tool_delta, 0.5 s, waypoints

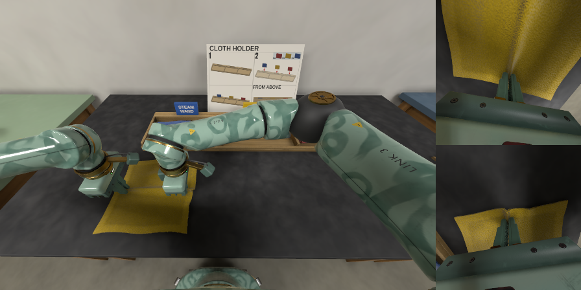R -105 430 196, 0 100 -2, 4 -2 -100, 4. L -293 430 195, 1 100 1, 3 1 -100, 4. Base. Head 0 49. Camera 447, 0 75 66, 100 0 0

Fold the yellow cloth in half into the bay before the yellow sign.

R500496416500500501496 L500496415499500500496 B500500500
